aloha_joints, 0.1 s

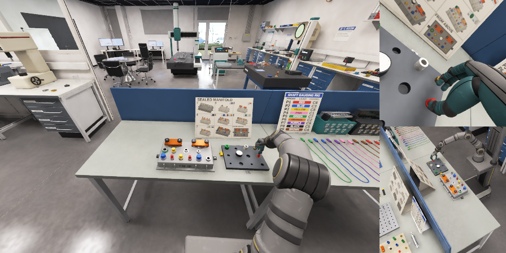R joints 29 34 1 82 21 30 -34, 579 -224 75, 0 1 -100, 99 -17 0, 30, tips 13 18 104, 20 61 105, 5 60 105. Torso joints 511. Base. Camera 27 162 639, 81 4 -59, 5 -100 0
[0.505, 0.595, 0.021, 1.434, 0.374, 0.528, -0.591, 0.37, 0.013, 0.018, 0.104, 0.020, 0.061, 0.105, 0.005, 0.060, 0.105, 0.511, 0.000, 0.000, 0.000]

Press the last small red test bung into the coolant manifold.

[0.547, 0.657, 0.042, 1.392, 0.394, 0.510, -0.642, 0.37, 0.013, 0.018, 0.104, 0.020, 0.060, 0.105, 0.005, 0.060, 0.105, 0.511, 0.000, 0.000, 0.000]
